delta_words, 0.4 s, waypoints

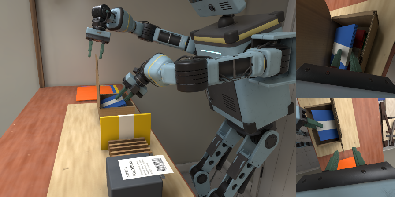R -252 120 1069, -12 95 -28, -95 -19 -26, 41. L -119 303 961, -69 72 8, 72 67 20, 25. Base. Camera 385, 1 29 96, 100 -3 0

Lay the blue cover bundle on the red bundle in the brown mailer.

R right 0 L right 5 up 6 away 1 tipaway 0 close 1 B500501500
